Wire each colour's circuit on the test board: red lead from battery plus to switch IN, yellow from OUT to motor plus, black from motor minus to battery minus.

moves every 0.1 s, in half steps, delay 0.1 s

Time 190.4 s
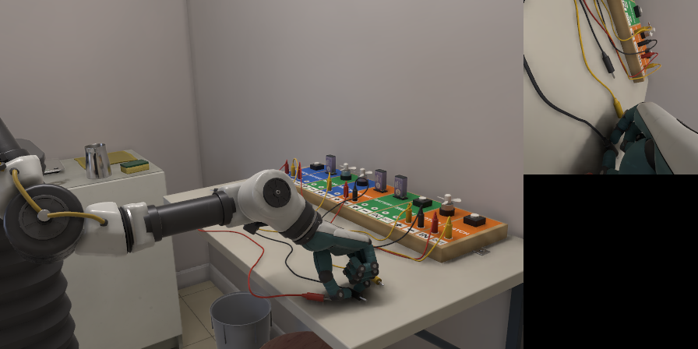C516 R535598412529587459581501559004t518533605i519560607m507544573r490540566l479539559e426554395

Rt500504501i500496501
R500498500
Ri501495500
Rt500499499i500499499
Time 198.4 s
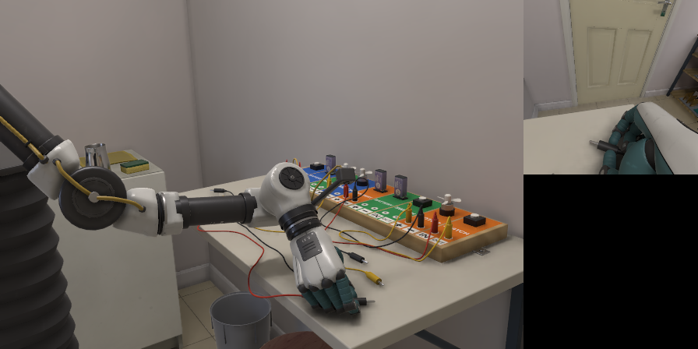C516 R534597407546589495496496400001t518535606i518557608m506543568r490540561l479539555e434553419

R500428508477476514500r500501498l500501498
R501418515475476515500m500501498
R500410520475476515500m500501499r500502499
R500412522477478514500t500502499
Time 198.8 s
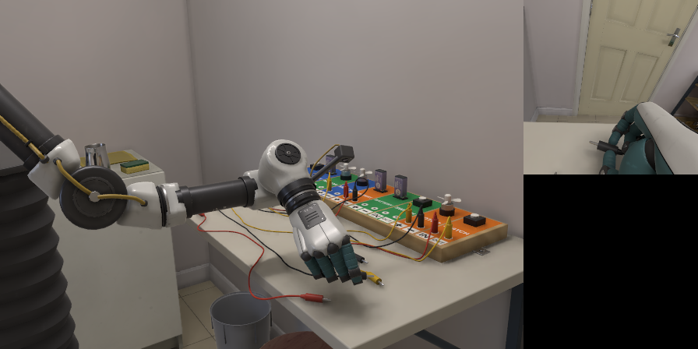C516 R534584409539591489512483402001t518535606i518557608m506544566r490541559l479540553e434552419

R499440516486484510500
R498470508
hold
hold
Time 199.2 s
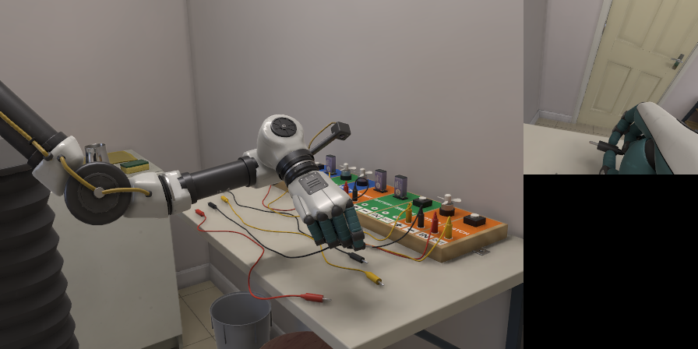C516 R534577411536592486519478404001t518535606i518557608m506544566r490542558l479540553e435551420

hold
R498496502498500500500
B501500506
B502499518
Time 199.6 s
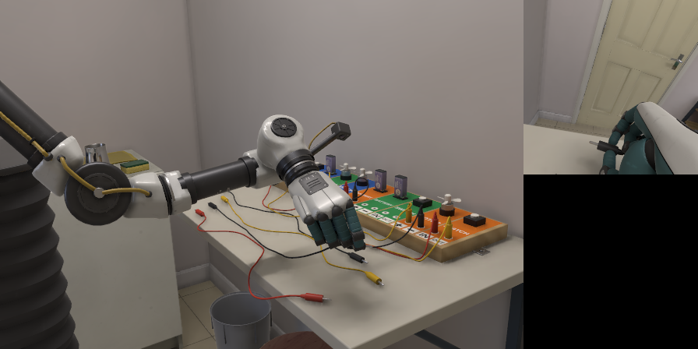C516 R535577413536592485520477405001t518535606i518557608m506544566r490542558l479540553e435551420

B504498534
B505497549
R500498500 B507497561
B508496569
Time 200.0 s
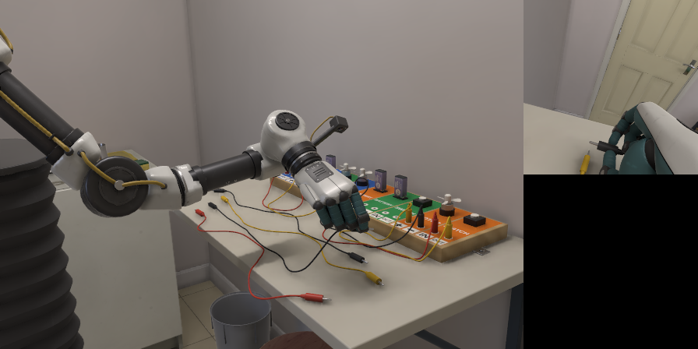C516 R540577435538592490532477408001t518535606i518557608m506544566r490542558l479540553e441551431

B509496575
B509496576
B508497575
B508497569
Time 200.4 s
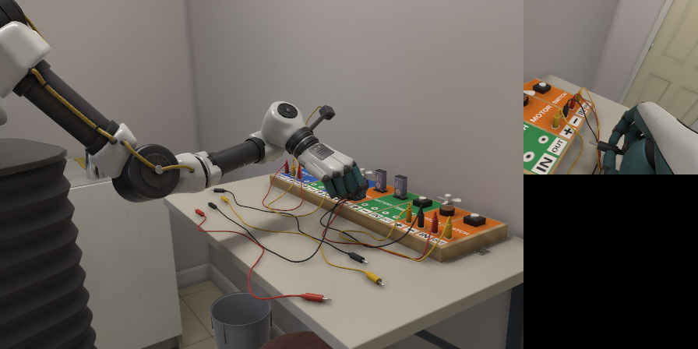C516 R544577482539592499553477418001t518535606i518557608m506544566r490542558l479540553e448551451

B507497560
B505497549
B503498535
B502499519
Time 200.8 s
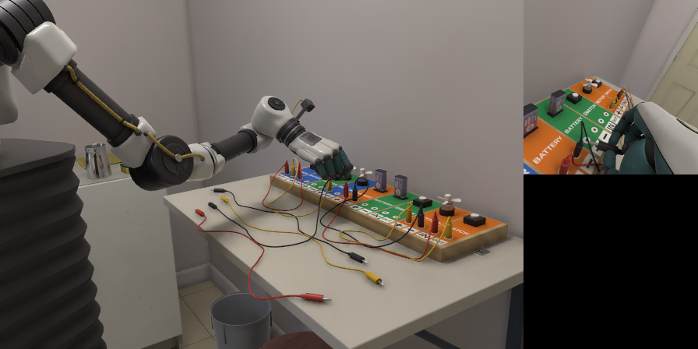C516 R542577505539592503562477425001t518535606i518557608m506544566r490542558l479540553e450551465

hold
hold
hold
hold
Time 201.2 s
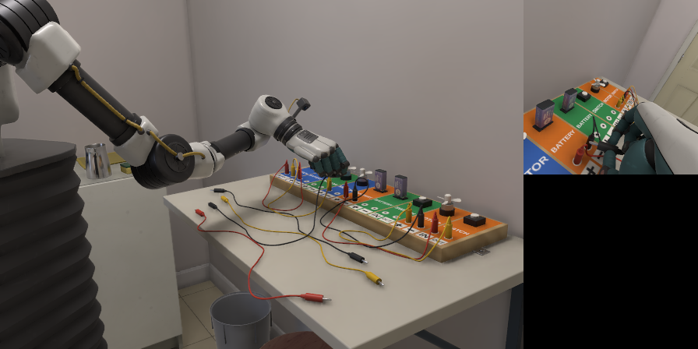C516 R541577507539592504563477426001t518535606i518557608m506544566r490542558l479540553e451551467

hold
R493492482484486501500
R490488466465470501500
R488484455455462504500
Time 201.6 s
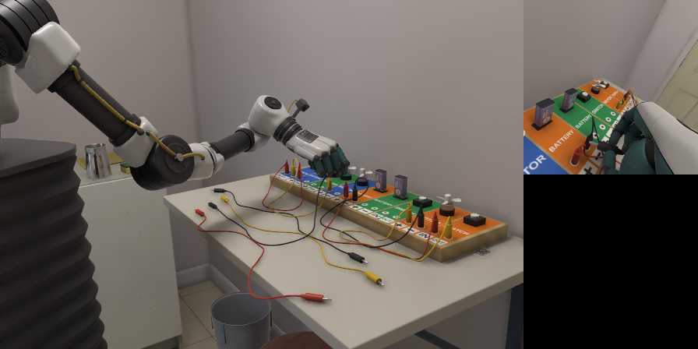C516 R541576504538592498569470434001t518535606i518557608m506544566r490542558l479540553e450553463

R488484459455460504500
R491484472455462504500i501496498
R494488489455460502500i500497498
R498486510453460501500i501497498
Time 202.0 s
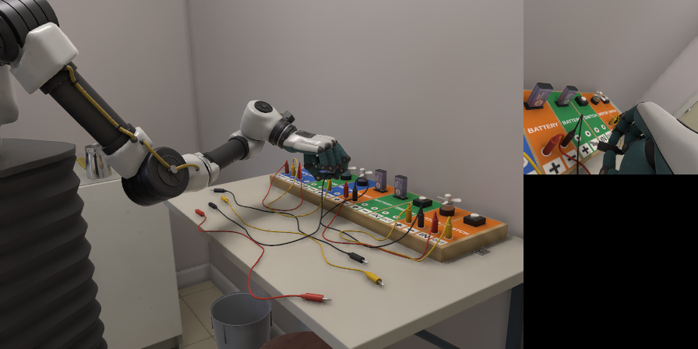C516 R539574497539590480583457466001t518534606i519557608m506544566r490542558l479540553e449556455

R501486527455460504500
R504486542455462504500i500498499
R507488550455462504500m500500501
R508490552455462502500r499500501
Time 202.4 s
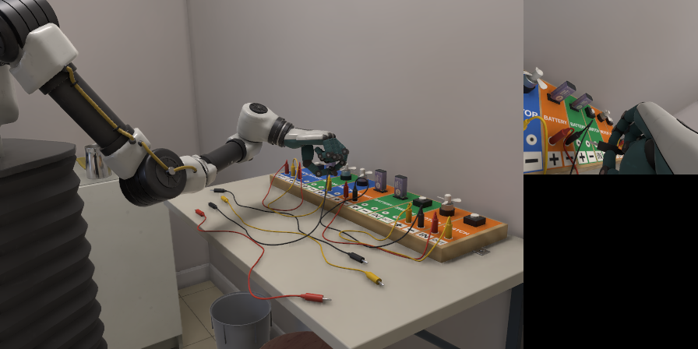C516 R541572503544582464589454503001t518534606i519557607m506544566r490542558l479540553e447556458

R506490552455460502500
R505494548455460504500
R506498542455460504500i501497498r500500499
R506508534455460504500t501503499i501496498m500500499l500501499
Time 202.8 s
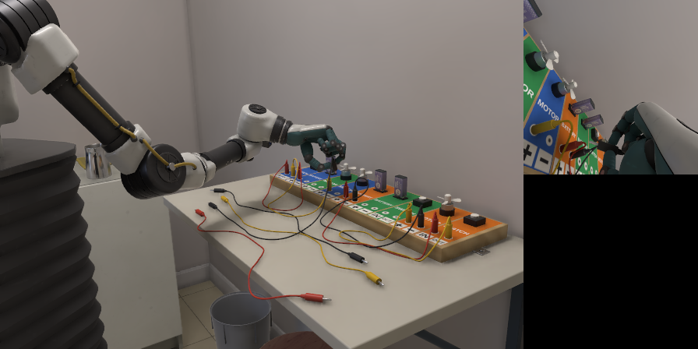C516 R543571512553570453584462539001t518534606i519557607m506544567r490542559l478540553e446555464

R507514526455460502500t501504499m500500498r500501498
R506522520455460502500t501505498i501495498m500500497r500501498l500501498
R505524515457462502500r500501498
R504526513461466503500m500501498
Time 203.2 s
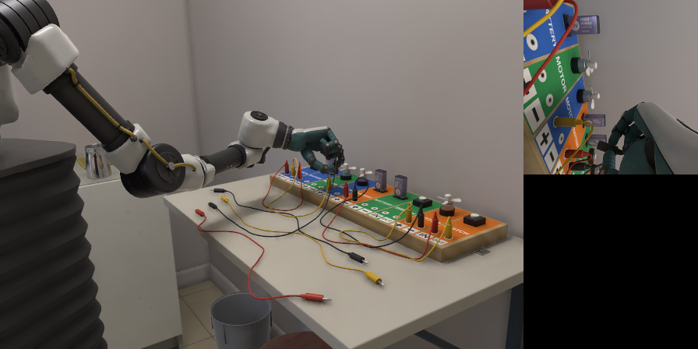C516 R545575517565556449570480568001t518535606i519556607m507544564r490543557l478542551e446555464

R504526513467470504500i500496498
R500528508475478503500t500502499i500497499m500500501l501500501
R499524506484484501500m500499502r500499501l501499502
R498516502m500499503r500499502
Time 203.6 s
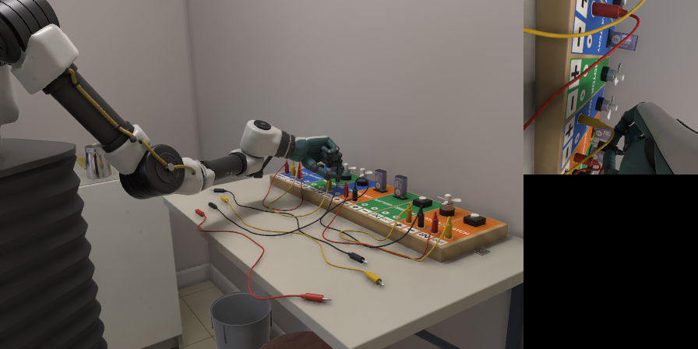C516 R546580519572548450559495581001t518534606i519556608m507545564r490543557l478541552e446556464

Rt500503499r500499502
hold
hold
hold
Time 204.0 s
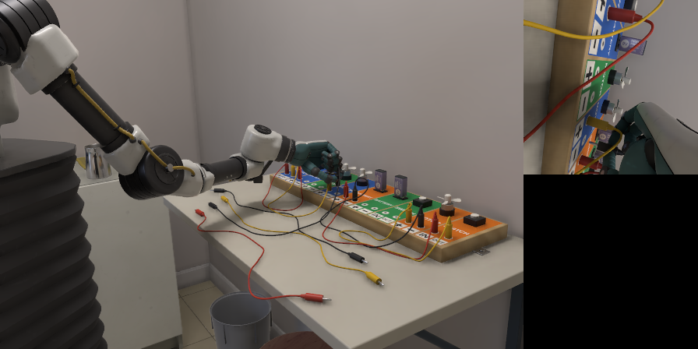C516 R546581519573548451558496582001t518534606i519556608m507544566r490542559l479541553e445556463

hold
hold
R498494498
hold
hold
R496496499
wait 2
R496502501498500502500
R493508503
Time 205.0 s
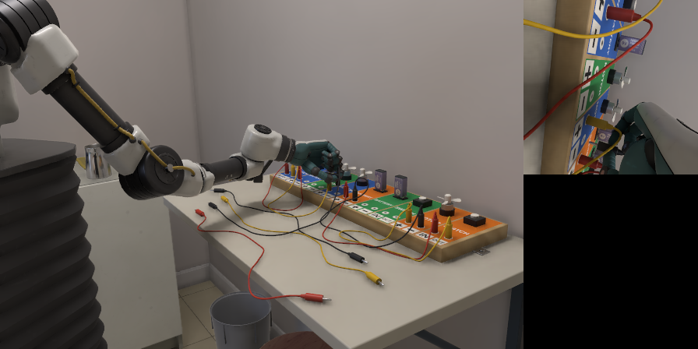C516 R546581519573548451558496582001t518534606i519556608m507544566r490542559l479541553e445556463

R496510501498500502500
R496508501
R498504500
hold
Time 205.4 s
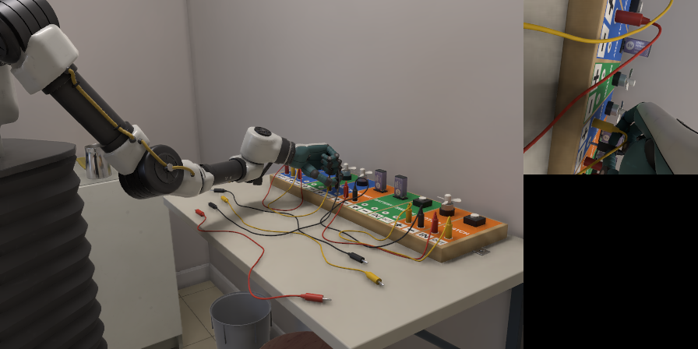C516 R546584519572548450558498582001t518534606i519556608m507544566r490542559l479541553e445556464

hold
hold
R498498500t501506498i501495498m500500501r500500501l500500501
R498502500t501509496i501492496m500501500r500501500
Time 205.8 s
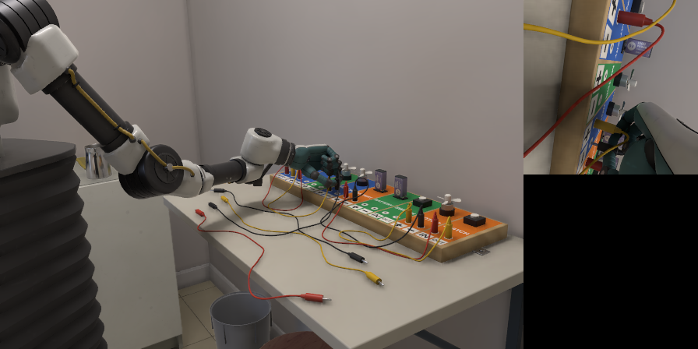C516 R546584519572548450558498582001t517535606i519556608m507544566r490542559l478541553e445556464

Rt501510495i502491495m500501499r500501498l500501499
Rm500501498l500501498
Rt502511494i502489494m500500498
Rt502513493i502487492m500500498r500500499l500500499
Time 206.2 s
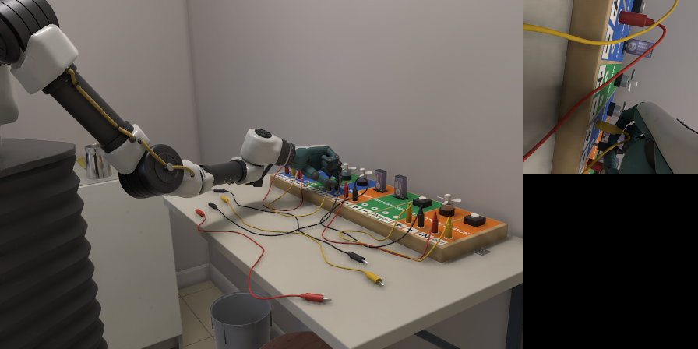C516 R546584520572548450558498582000t517535606i519556608m507545564r490543557l478542552e445556465

Rt502515492i502485491r500501499
Rt503517490i504484489
Rt503519489i504482488
Rt503520488i504481487
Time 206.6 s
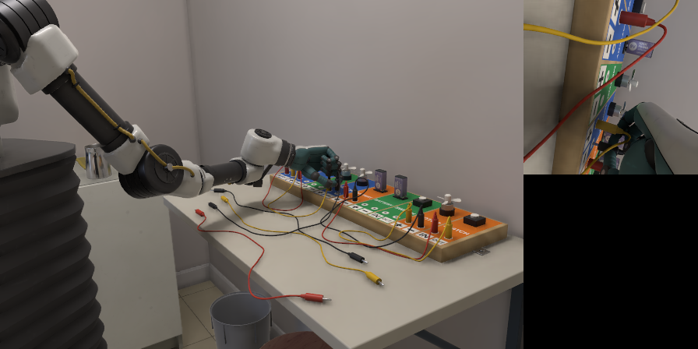C516 R546584519572548450558498582000t517535606i519556608m507545563r490543556l478541551e445556464

R496498499
R496502499
R496506499
R496510497
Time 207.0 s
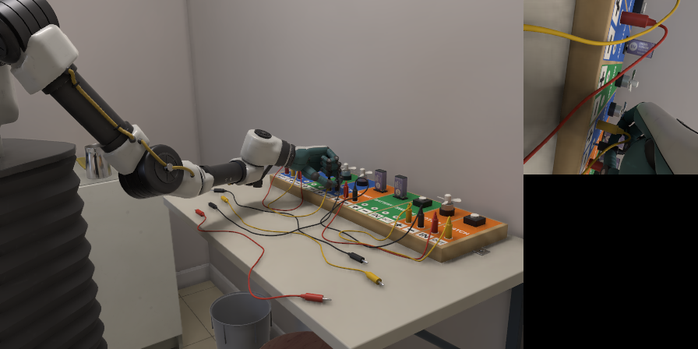C516 R546585519573548450558498582000t517536606i519556608m507545563r490543556l478541551e445556464

R496510497
R496514497
R496516497
R496518497
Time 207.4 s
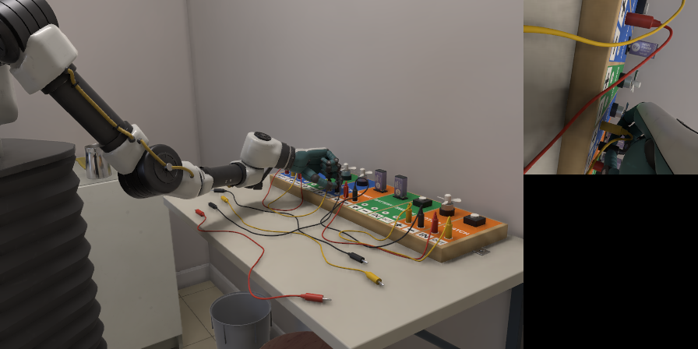C516 R546586519573548451558497582000t516536606i519556608m507545563r490543556l478541551e445556465

R496518497
R496518499
R496520499
R500498502500500500500
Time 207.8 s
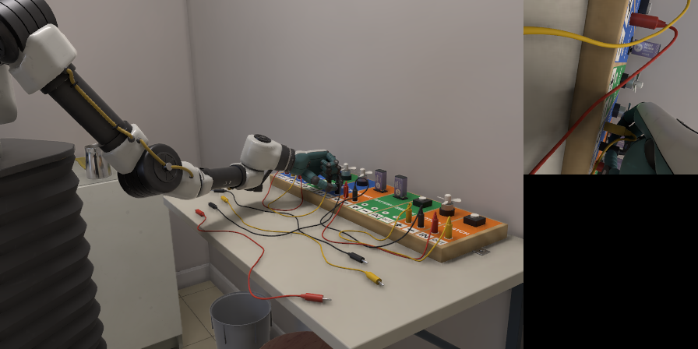C516 R546587519573547451557496582000t515536606i519556609m507545563r490543556l478541551e445555465

R498498500
hold
R498498500
hold
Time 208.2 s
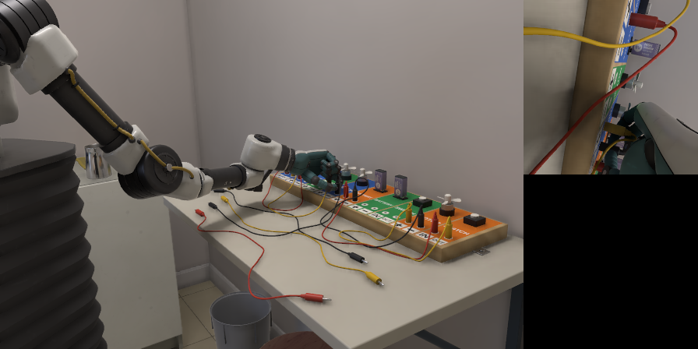C516 R546587519573547451557497582000t516536606i519556609m507545563r490543556l478541551e445556464

hold
R496498499498500502500l500500499
R496496499t504517490i503483488m500500501r500499500l501500500
R496492499t503507496i501494494m500499505r500498504l501498502
R491480502502500500500t502496500i499506498m500501507r500498507l500499505
R485466505504502503500t501492501i498509499m500499509r500498508l500499505
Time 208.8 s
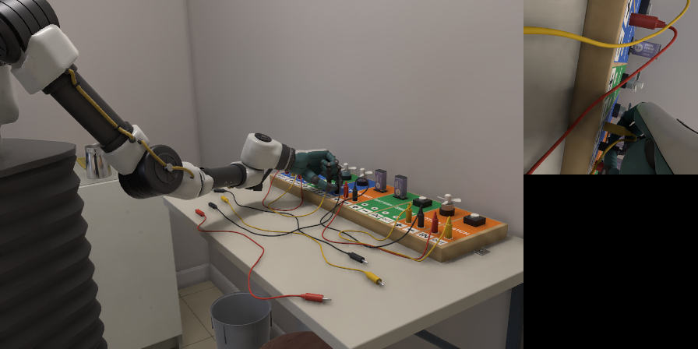C516 R546587519572548450558498582001t517535606i518558607m507544568r490541560l478540553e445556464

R478448510509502508500t501491502i499510500m500498505l500499503
R470444508515504515500t500495501i499505501m500499504r500499503l500500502
R456446506524506523500
R441456501531508530500t500501499l501500502
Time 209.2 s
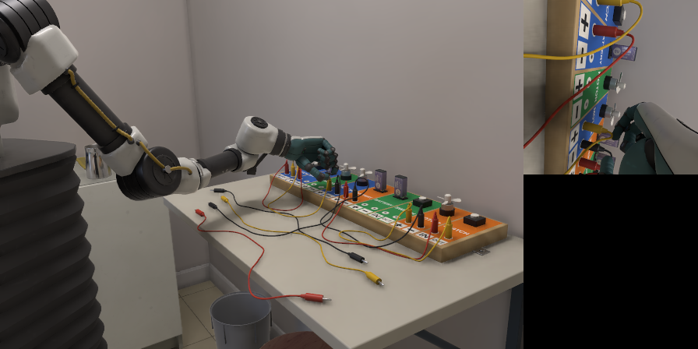C516 R540578521566559454560495580012t518528607i517566608m507543574r490540566l478540557e444557463

R418470501536510535500i500499500l501499502
R402484500538510538500
R390496499539512540500l500500501
R388502499539512540500
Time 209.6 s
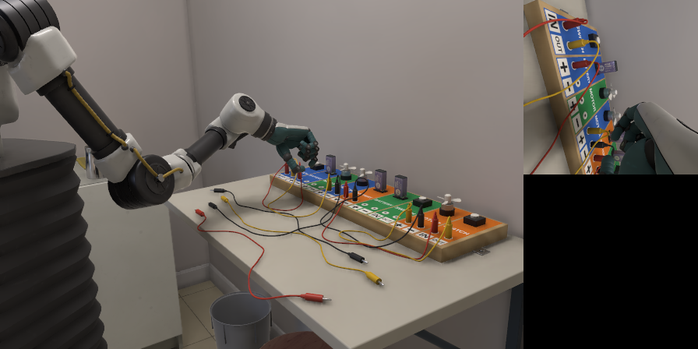C516 R519575522544585471567491573011t518529606i517566608m507544574r490540566l479539559e440560458

R384504498541512540500
R386506499541512540500
R388508499541512540500
R390512499541510540500
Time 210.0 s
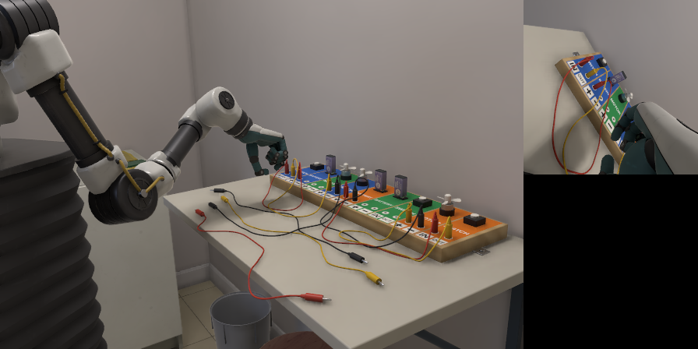C516 R500577523522597490574490567011t518529606i517566608m507544574r490540566l479539559e432565450

R390520499541510540500
R394530498541510540500
R402540500541512542500
R416546500539512540500
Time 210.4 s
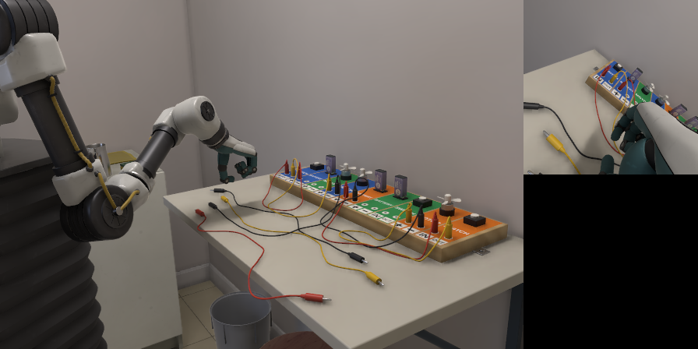C516 R479583523496599517580493559011t518529606i517566608m507544574r490540566l479539559e423568437

R433548499541510540500
R453544499540510538500
R476526497526506525500
R492510500512504512500
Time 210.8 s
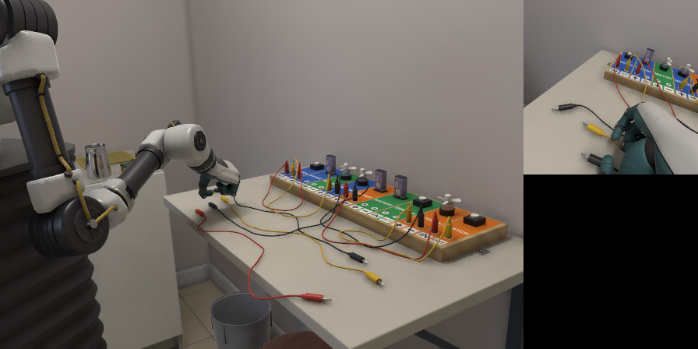C516 R468591524475588540585500553011t518529606i517566608m507544574r490540566l479539559e420567424

hold
hold
hold
hold
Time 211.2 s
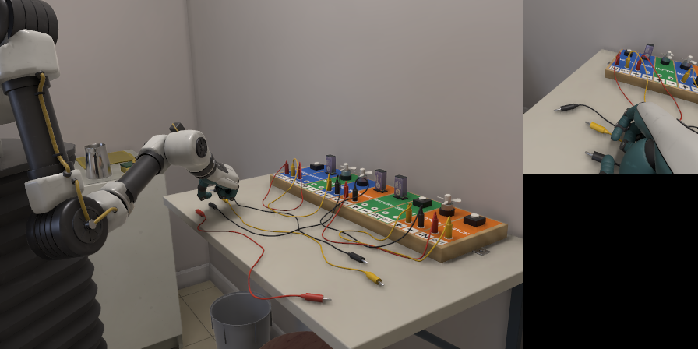C516 R468591524474587542585500553011t518529606i517566608m507544574r490540566l479539559e420566423

hold
R500502502
R499502504
hold
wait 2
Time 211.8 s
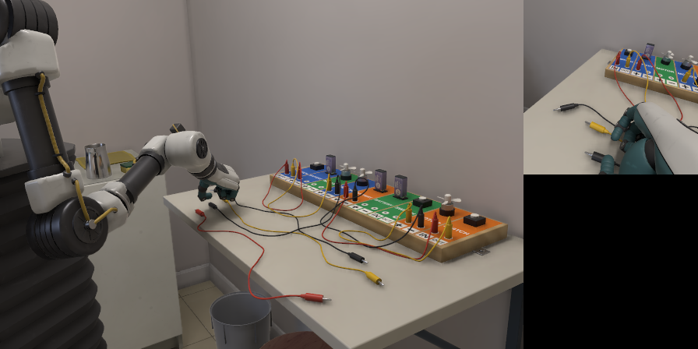C516 R468591525474587541585500553011t518529606i517566608m507544574r490540566l479539559e420567423

R491516506498498500500t500501499i501498499
R482534511498496498500t500508497i501492497m500500498r500501498l500500498
R482538511t500503499i501497499m499500500r500501500l501500500
R489528506t501509497i502492497m500500498r500501498l500500498
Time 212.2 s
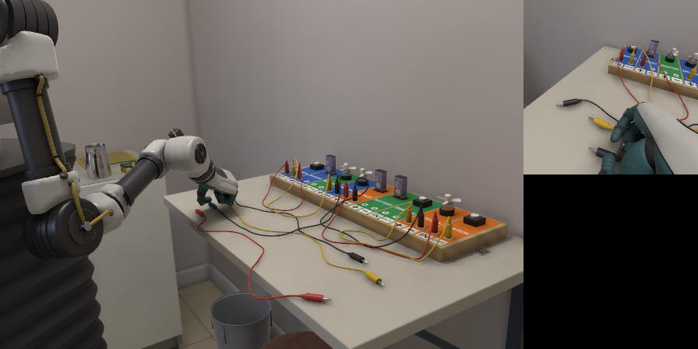C516 R466597526474588540584500554003t518534604i518560606m506543573r490540565l479539558e415568426

R498514502500500500500t500499501i500499501m500500501r500500501l500500501
R500506500t500505498i500494498m500500498r500500499l500500499
Rt500501500i500498500m500500497r500500497l501501497
Rt500500501i500499501l501501497
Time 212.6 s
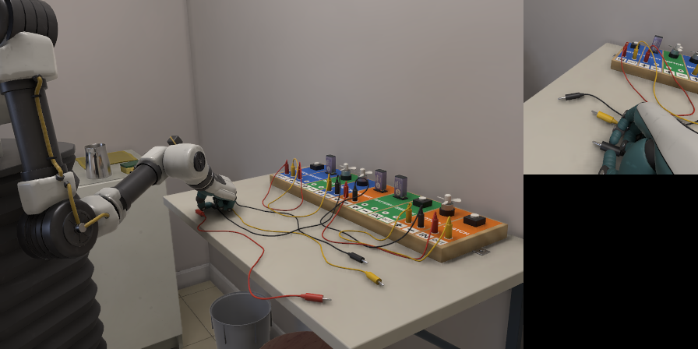C516 R466599526474588541584500554001t518535605i519558606m506544571r490541564l479539557e415568426

Rt500499501i500500501m500500497r500500497l500500498
Rt500501500i500499500m500500497r500501498l500500498
R498502502i500498500m500500497r499501498
Rt500502500i500497500r499501498l500501498
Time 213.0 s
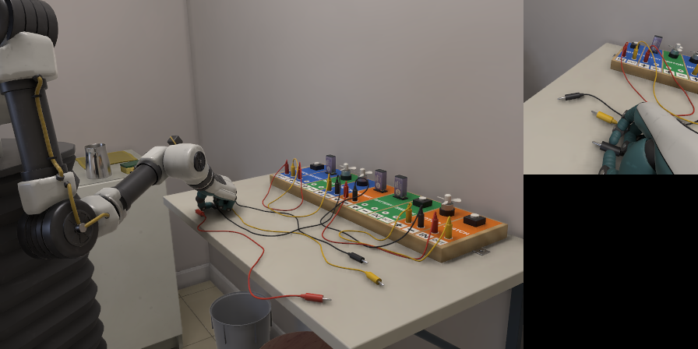C516 R466599526474588541584500554001t518535605i519558607m506544567r490541560l479540554e415568426

Rm500501498
Rt500503499i501497499r500501498
Ri501496498m500501498r500501498l500501499
Rt500504498i501495498m500500498r500501498l500501498
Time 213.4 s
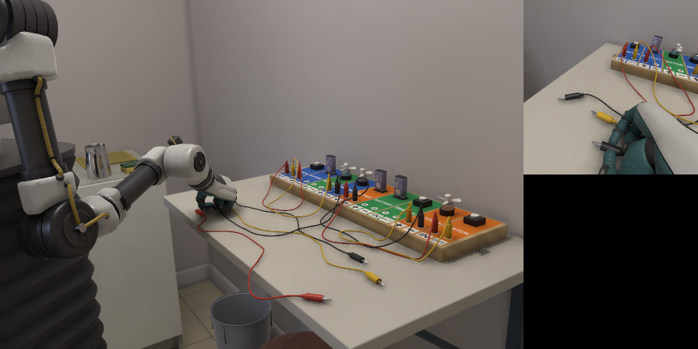C516 R466599526474588541584500554001t518535605i519557607m506545565r490542558l478541553e415568426

R500498502500498498500t500505498m500500498r500501498
R505476505499486482500t500506497i501494497
R512452510499472465500t500506498
R522428514499462453500t500503499i500497498m500500499r500500499
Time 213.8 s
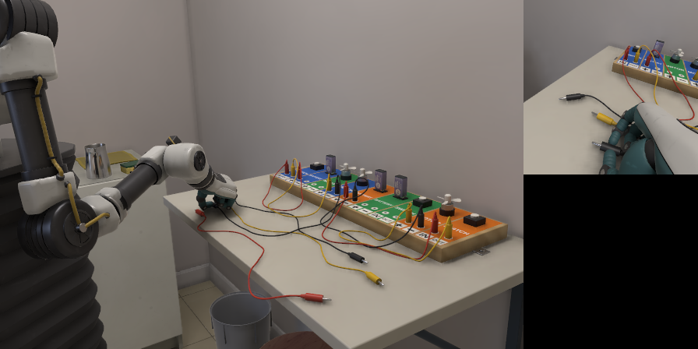C516 R468594527482591538576488564001t518535606i519557607m506545563r490543556l478542551e416568426

R531422518499460451500t500501500i500498499m500501500r500499500
R543426520501460451500m500500502r500499501l501499501
R554434525501460451500r500499502l501499502
R566452527501460451500t500503499i500497499m500499502
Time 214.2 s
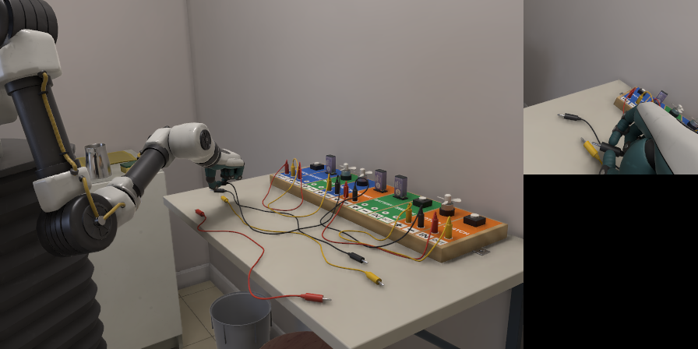C516 R476582530500593536553470579001t518535606i519557607m506545565r490542557l478541552e427565425

R574466528499460451500t500504498
R578478531499460451500i501496498
R581480532501460451500t500505498i501495497m500501499r500501499l500501499
R581484532501460451500i501494497m500501498r500501498
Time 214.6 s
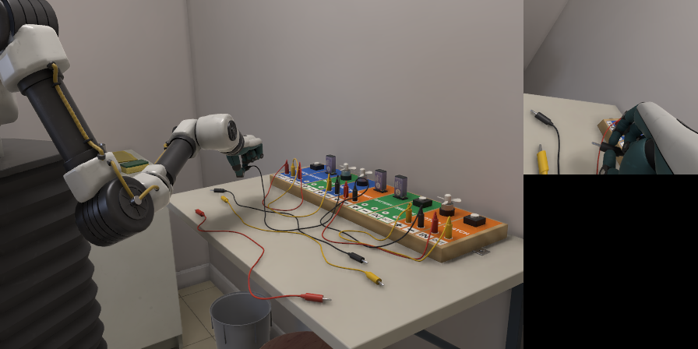C516 R494576536523589539514457589001t518535606i519557608m506545565r490542558l478541552e442560427

R580484530501462451500t500506498l500501498
R578484529499462451500
R578484529500460449500m500500499
R576486529500460449500t501506497
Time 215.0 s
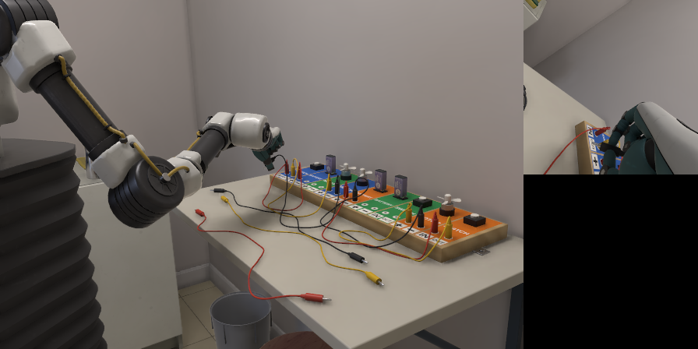C516 R508574542537581546481458589001t518535606i518557608m506545563r490543556l478542551e454553432

R574488526501460451500
R572490526499460451500
R566494525500460449500
R551504522500460449500
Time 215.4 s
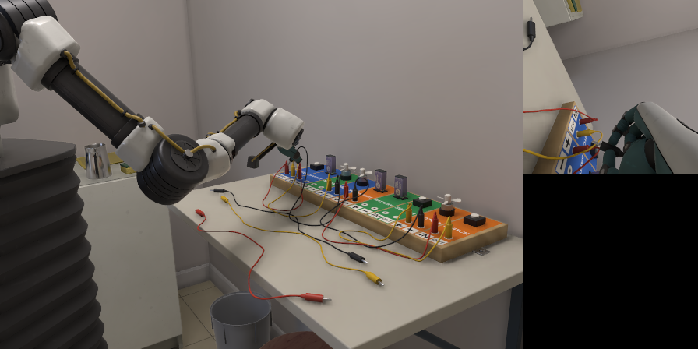C516 R523572547548567557447470580001t518536606i518557608m506545563r490543556l478542551e463546441

R535518517501460451500
R518530512500464455500t500504498i501495497
R507540507501468462500t500502499i501497498m500500501l500499501
R499542504500476469500i501497499m500499502r500500501l501499502
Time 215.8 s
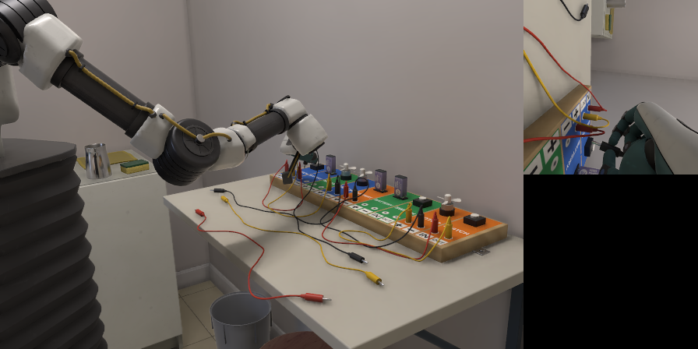C516 R529578551550552569424489564001t518535606i519557608m506545563r490543556l478542551e466543450

R496536501500484480500m500499503r500499502
R496522499t500503499i500497499
hold
hold
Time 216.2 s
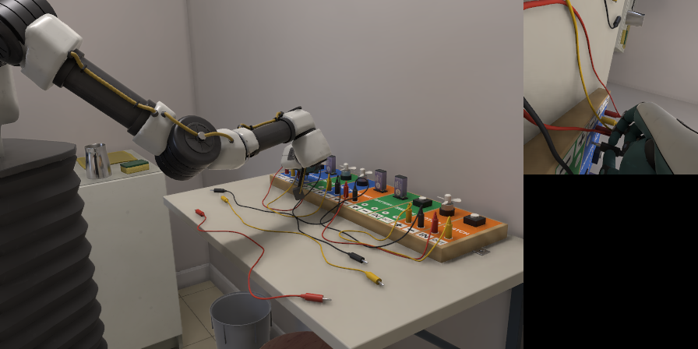C516 R529583551550547573419496558000t518535606i518557608m506544566r490542558l479541553e466542453

hold
hold
R496494499
R494492497
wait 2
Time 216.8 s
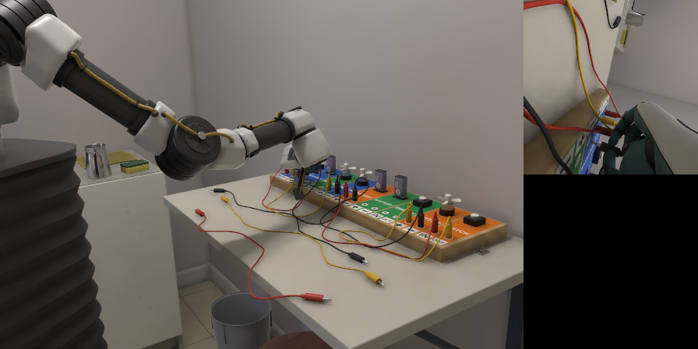C516 R529583551550548573419496558000t518535606i518557608m506544566r490542558l479541553e465542453

hold
R496502497503498494500
R495506495504498489500
R495510495
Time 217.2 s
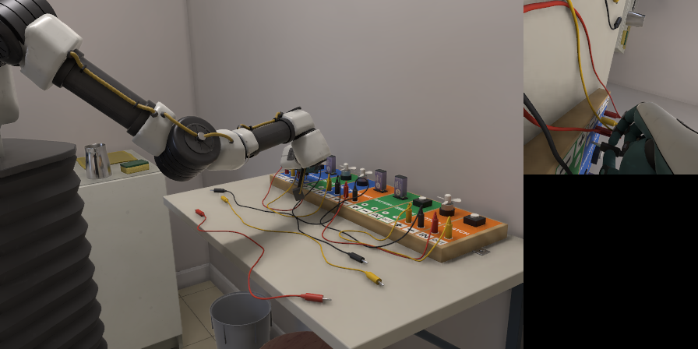C516 R529584550550545574418498557000t518535606i518557608m506544566r490542558l479541553e465543452

R494506497503500494500
hold
hold
hold
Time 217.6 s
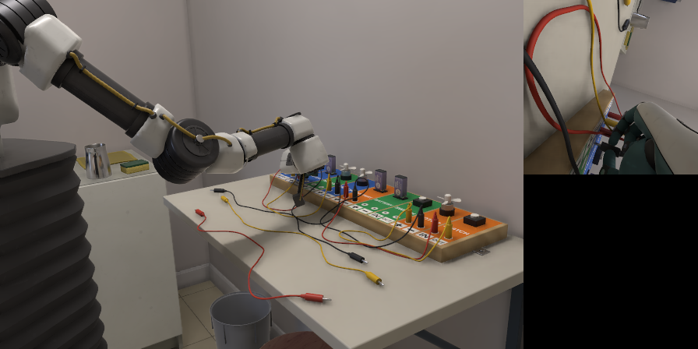C516 R528585550551543574418499557000t518535606i518557608m506544566r490542558l479541553e465543452

R498500500t500504498i501496498m500500501r500500501l500499501
R498502500t500507496i501493496l500500501
Rt501509495i502491495m500500499r500501499l500500499
Rt501512494i502489493m500501498
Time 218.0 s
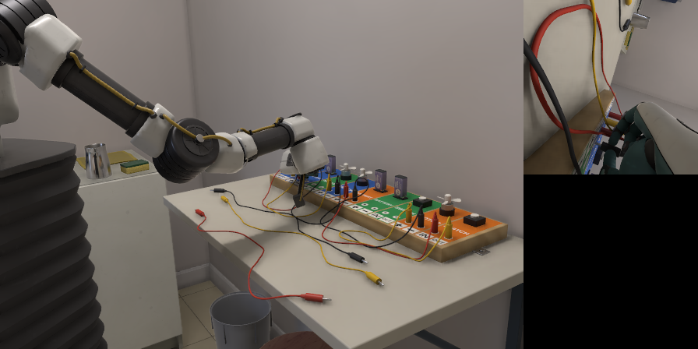C516 R528585550551543574418499557000t517536606i518557608m506544566r490542559l478541553e465543452

Rt502513493i503487492r499501498l500501498
Rt502515492i503485491m500501498r499501498
Rt503517490i504484489
R496502499t503520488i504481487
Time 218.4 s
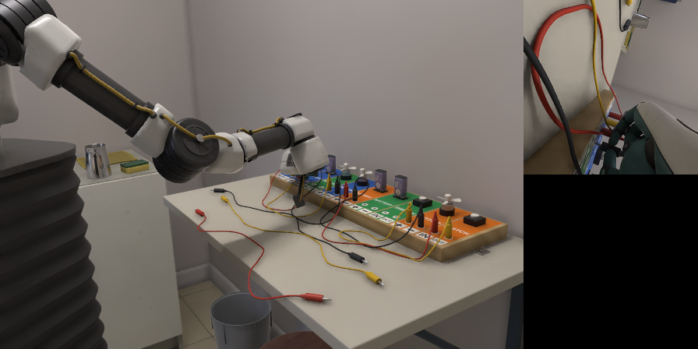C516 R529585550551543574418499557000t517536606i518557608m506545564r490543557l478542551e465543452

R496506497t503520487m500500499
R496508497t503518489i504483488r500500499
R496510497t503520487i504481486
R496512497
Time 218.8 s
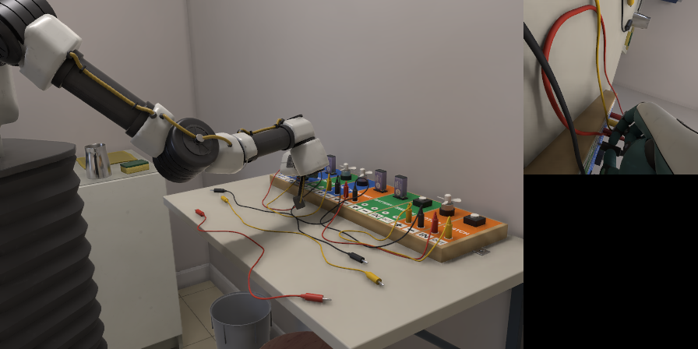C516 R529586550552542574418499557000t517536606i518557608m507545563r490543556l478542551e465543453

R496514497
R496516497
R496516497
R496516497
